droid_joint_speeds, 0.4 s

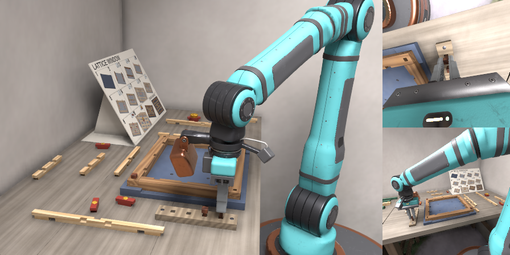R joints -51 -9 121 0 68 56, 367 372 849, 0 0 -100, 10 100 0, 13. Camera 398 1089 1264, 5 -95 -32, -100 -7 4

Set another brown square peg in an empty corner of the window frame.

[0.11, -0.27, 0.03, 0.00, 0.24, -0.09, 1.00]
